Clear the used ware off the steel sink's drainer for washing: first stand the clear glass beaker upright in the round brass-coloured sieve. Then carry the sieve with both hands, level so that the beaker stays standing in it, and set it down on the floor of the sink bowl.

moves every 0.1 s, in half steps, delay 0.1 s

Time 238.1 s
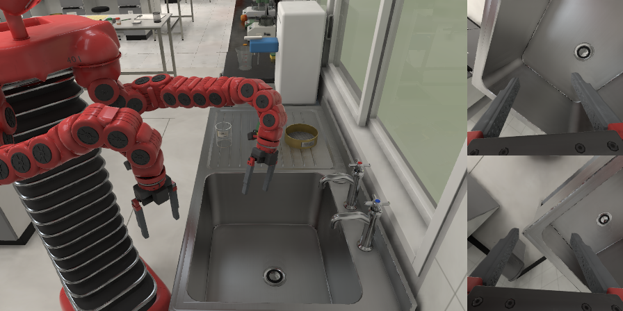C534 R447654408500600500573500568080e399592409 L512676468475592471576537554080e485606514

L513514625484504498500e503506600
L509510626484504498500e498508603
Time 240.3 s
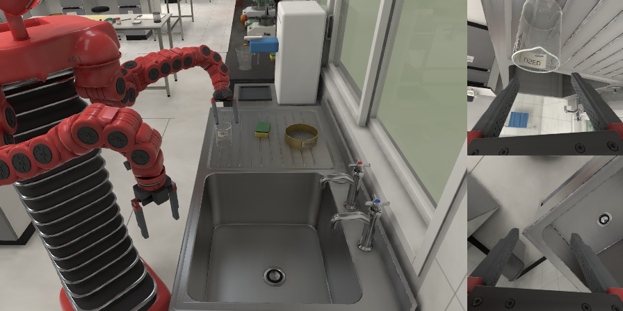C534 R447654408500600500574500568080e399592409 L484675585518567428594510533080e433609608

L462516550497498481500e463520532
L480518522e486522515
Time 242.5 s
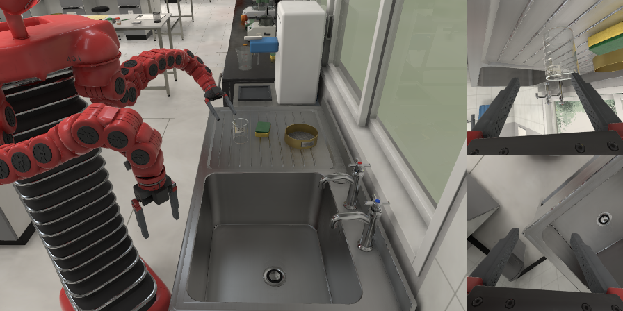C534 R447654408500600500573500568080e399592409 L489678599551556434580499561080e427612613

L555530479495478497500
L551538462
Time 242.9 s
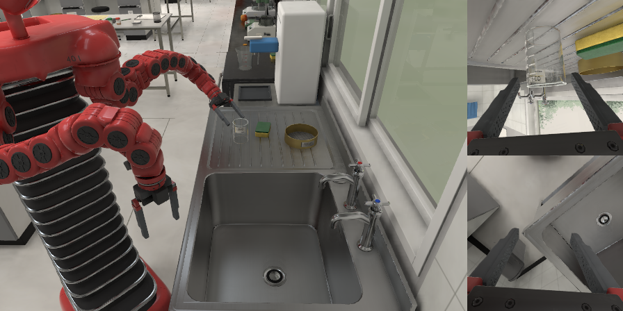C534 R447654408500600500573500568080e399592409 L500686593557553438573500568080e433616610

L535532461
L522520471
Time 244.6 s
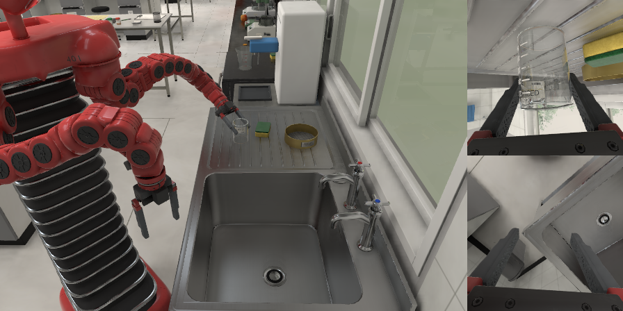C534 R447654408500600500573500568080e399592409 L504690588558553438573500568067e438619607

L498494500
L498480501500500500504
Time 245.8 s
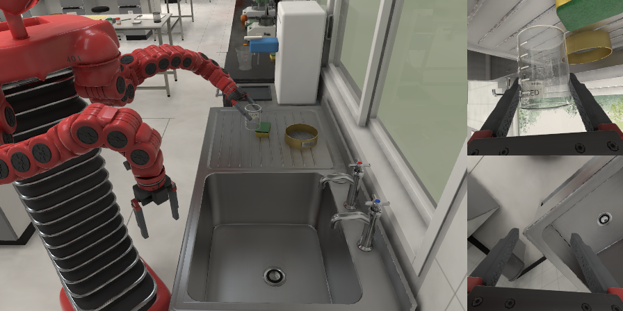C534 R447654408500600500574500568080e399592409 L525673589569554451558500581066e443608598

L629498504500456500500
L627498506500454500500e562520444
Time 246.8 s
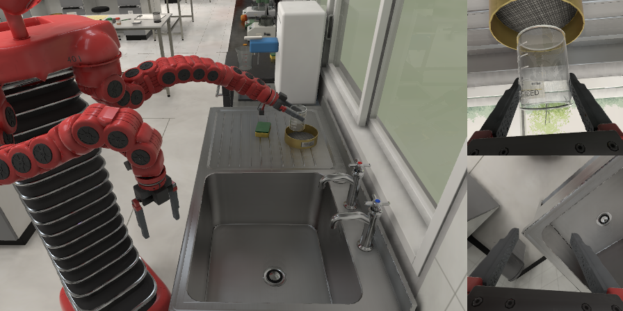C534 R447654408500600500573500568080e399592409 L574674588584553504495501600066e473613571

L522494495502484500500
hold
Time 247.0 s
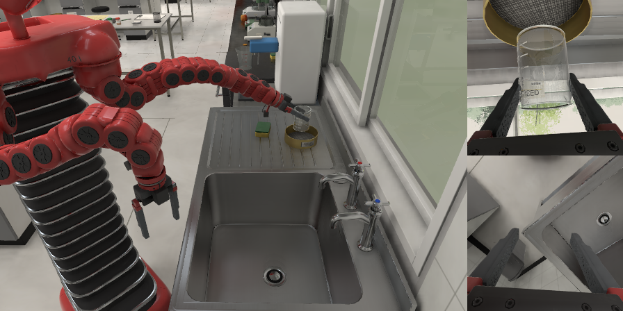C534 R448654408500600500573500568080e399592409 L575674588584554507491501600066e477612568

hold
L496496499
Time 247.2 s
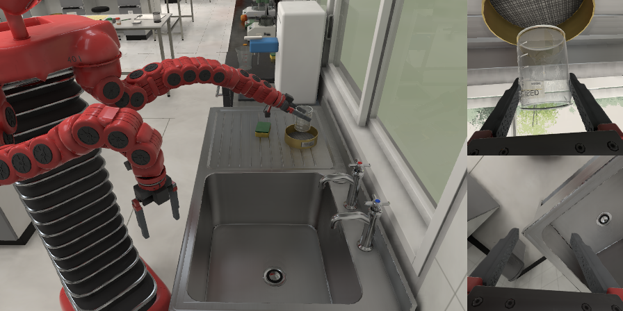C534 R447654408500600500573500568080e399592409 L576674588584554509490500599066e477612567

L496496499
L496500499
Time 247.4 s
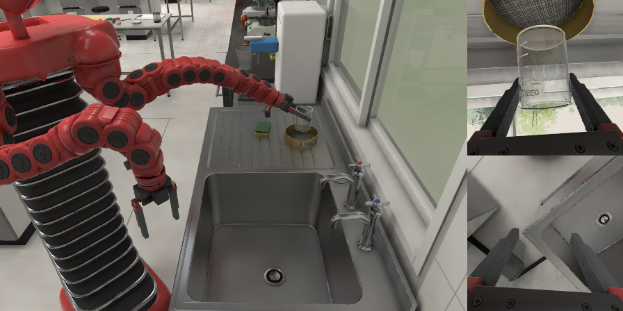C534 R447654408500600500574500568080e399592409 L576674588584554509490500599066e477612567

L496512501
L496528501
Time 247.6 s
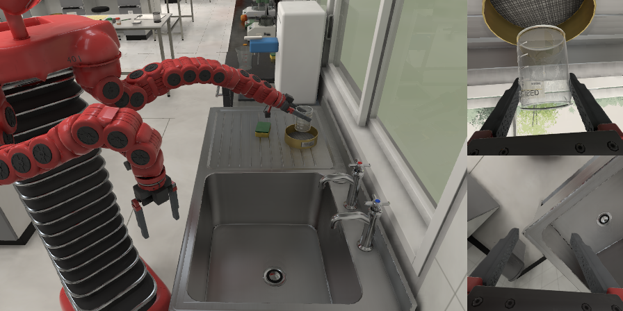C534 R447654408500600500573500568080e399592409 L576675588584554509490500599066e477613567

L496544501
L496552501
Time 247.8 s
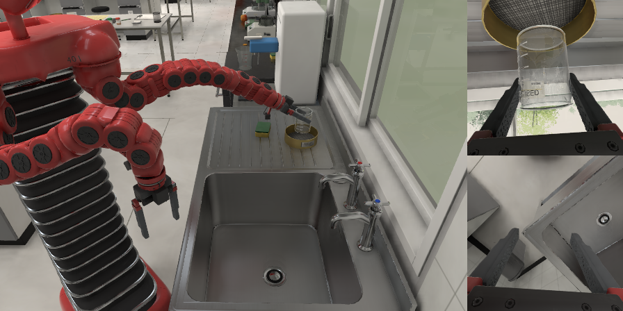C534 R447654408500600500573500568080e399592409 L576680588584554508490500599066e477616567

L496550501
L496542501500498498500
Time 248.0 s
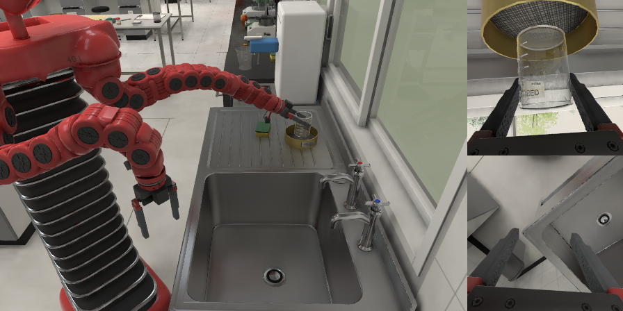C534 R447654408500600500573500568080e399592409 L576683588584554508490500600066e477621567

L494534500
L496520499
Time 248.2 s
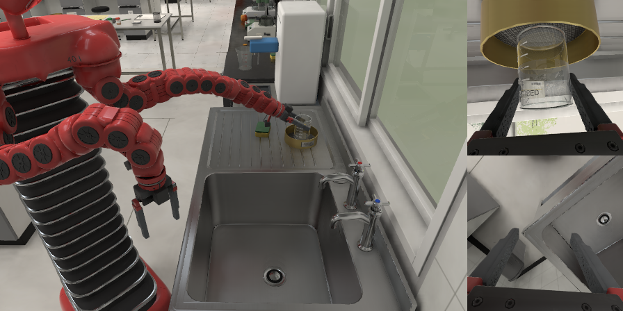C534 R447654408500600500573500568080e399592409 L576688588584554509489500599066e477625567

L496508499
L496502499500500500514
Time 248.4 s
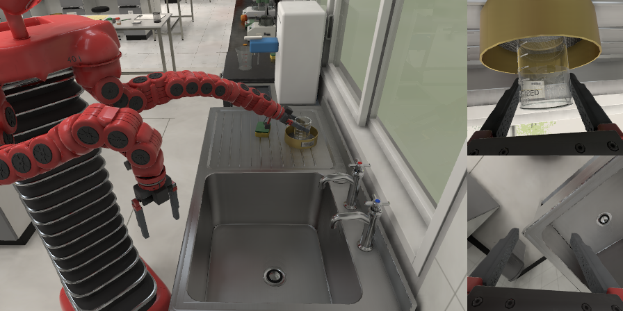C534 R447654408500600500573500568080e399592409 L576689588584553509489500599066e477627567

hold
hold
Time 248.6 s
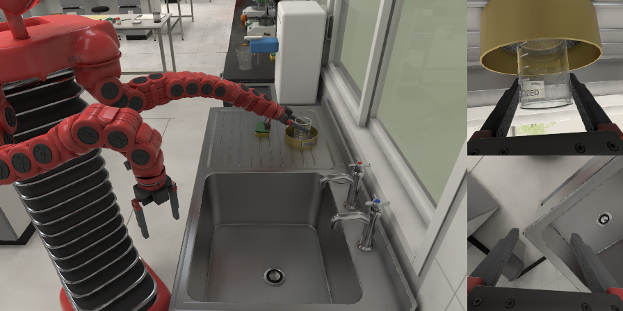C534 R447654408500600500573500568080e399592409 L576689588584554509489500599068e477627567

L494496499
hold
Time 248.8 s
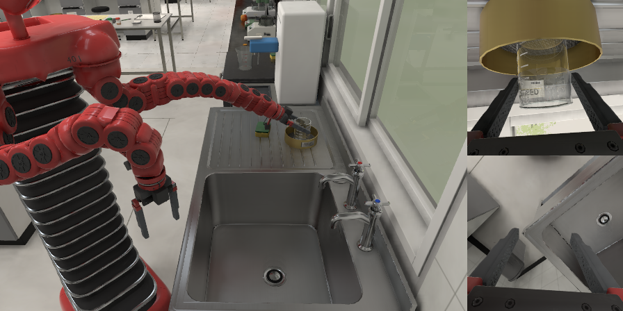C534 R447654408500600500573500568080e399592409 L576689588584554509489500599080e477627567

hold
hold
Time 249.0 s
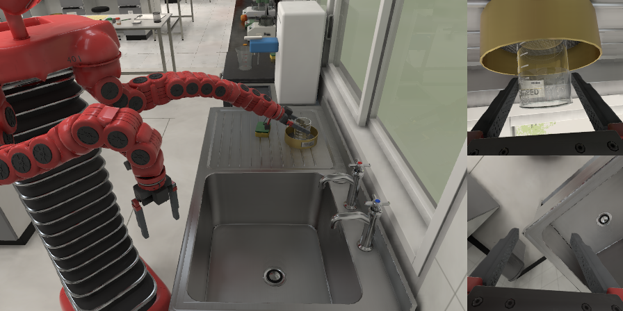C534 R447654408500600500573500568080e399592409 L576689588584554509489500599080e477627567

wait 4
L478490496499500504500
L458484493498500510500
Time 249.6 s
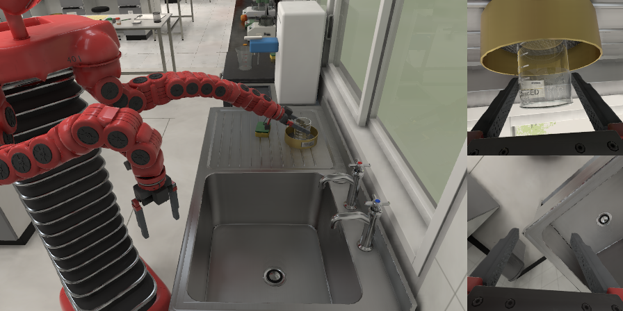C534 R447654408500600500573500568080e399592409 L576689588584554509489500599080e477626567

L430478492497502520500
L415474493498502524500
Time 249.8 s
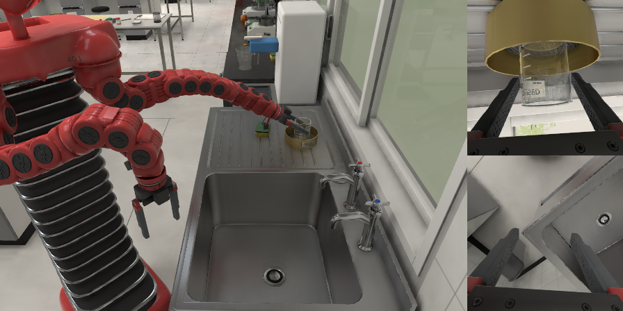C534 R448655408500600500573500568080e399592409 L572688587582556509489500599080e474620568

L420480498498498524500
L439486503497494520500e489446487
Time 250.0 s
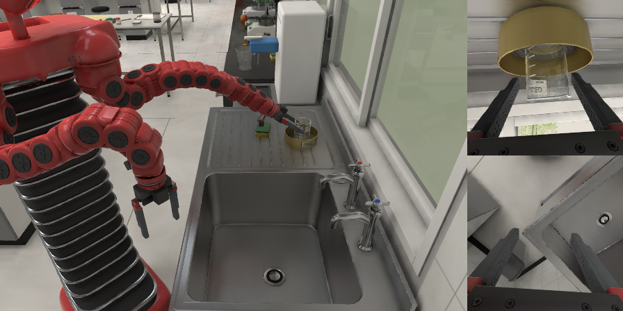C534 R447654408500600500574500568080e399592409 L565686586578562508489500599080e472613567

L460488504497492514500e484474492
L466492506497492512500e473494499
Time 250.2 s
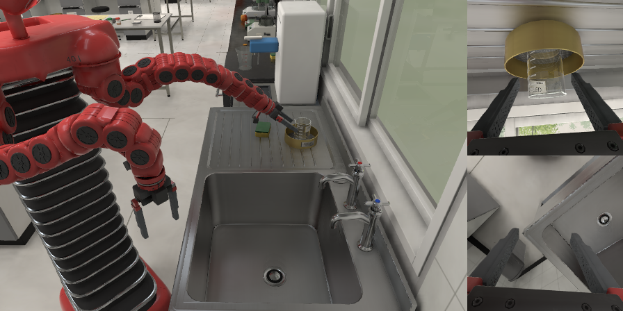C534 R447654408500600500573500568080e399592409 L560685587574566509487500599080e471610566

L465492509498488510500e469502500
L469490517498478510500e478506496
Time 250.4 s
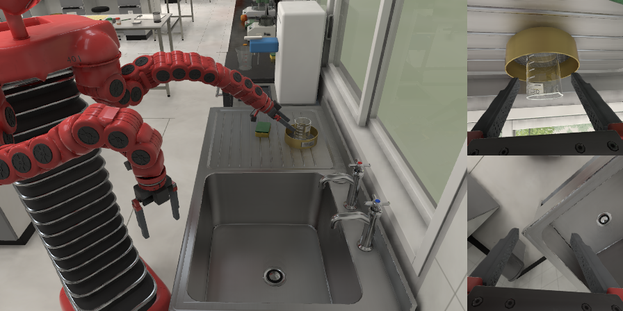C534 R448655408500600500573500568080e399592409 L557685587571569511485500599080e468609566

L475490527498468508460e488502489
L483490533499464506460e503504488
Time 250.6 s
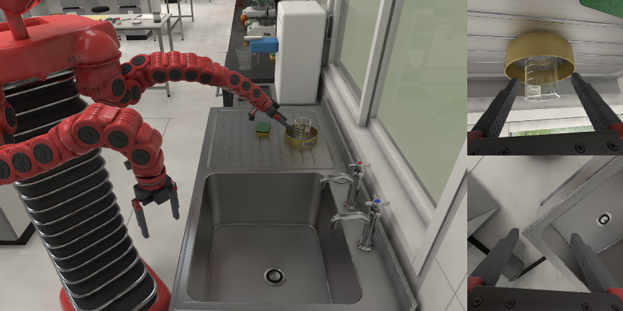C534 R447654408500600500574500568080e399592409 L554684589567572517475500597077e466610565

L487492536497462503460e512496485
L487494536498464501461e519496484
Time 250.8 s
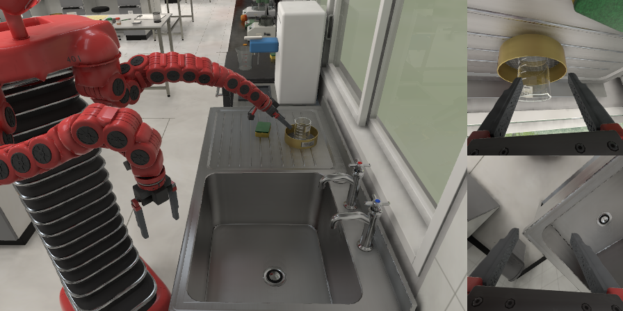C534 R447654408500600500574500568080e399592409 L554684591565573523467500594055e467610564

L488492530500466502500e520494480
L488492522500474502500e521492483
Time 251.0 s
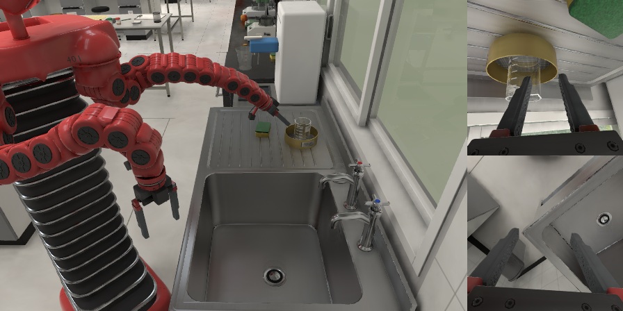C534 R448654408500600500573500568080e399592409 L553684595562573529457501590027e468609563

L490494516500480502500e519490484
L493494511e512494493
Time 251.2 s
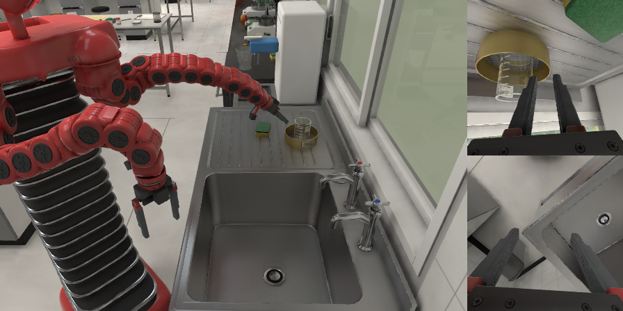C534 R447654408500600500573500568080e399592409 L552683597559574533450501586024e469608561

Le507498496
hold
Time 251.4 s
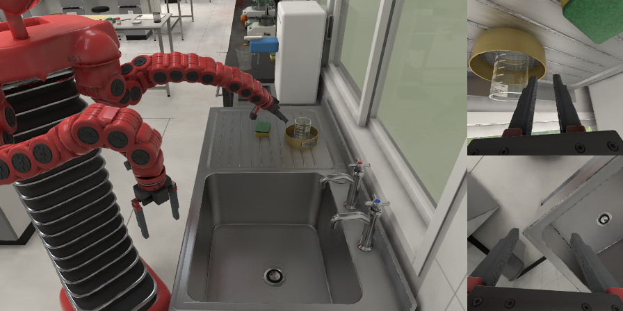C534 R447654408500600500573500568080e399592409 L552683598557574535447501585024e470608561

hold
L506508501e504522507
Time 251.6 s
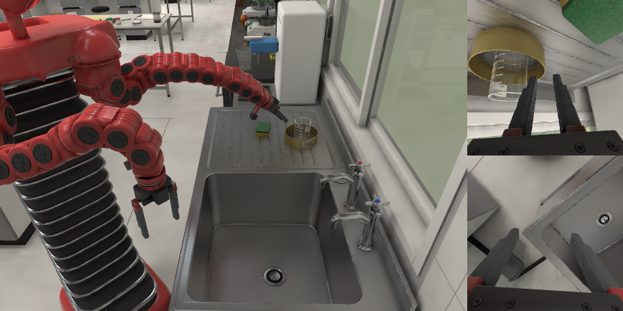C534 R447654408500600500573500568080e399592409 L552683598557574535447501585024e470608561

L517522506e510548517
L529538514e515578522
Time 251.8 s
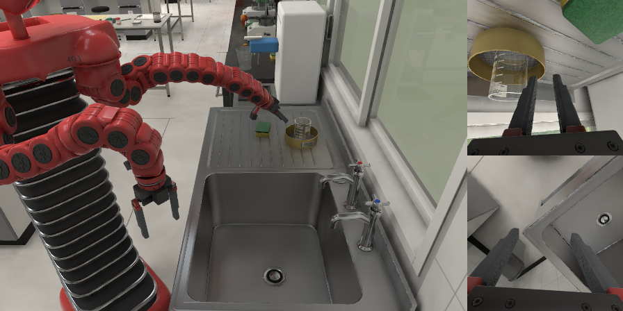C534 R447654408500600500573500568080e399592409 L552684597557574535447500585024e471611562

L536544522502500500500e525590515
L535548525
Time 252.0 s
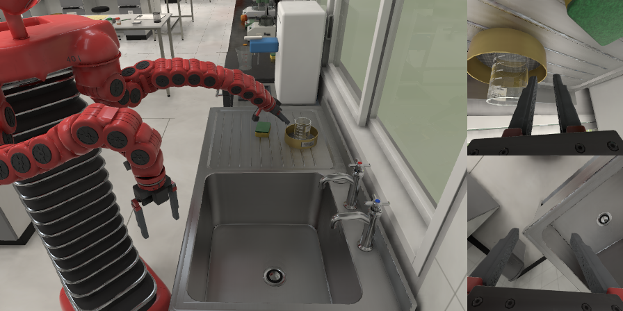C534 R447654408500600500573500568080e399592409 L556688599557575535447501585024e473619564

L531546524
L523536522
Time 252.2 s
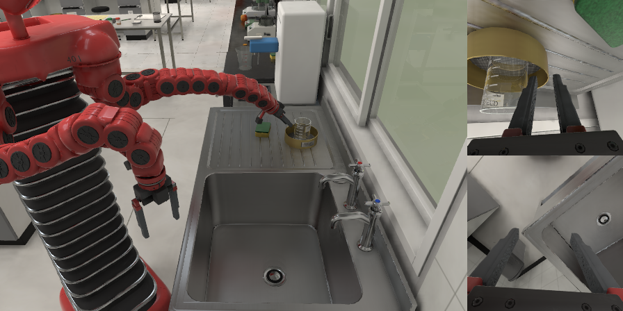C534 R448654408500600500573500568080e399592409 L560694601556575535447500585024e476626564

L516522517
L506510510
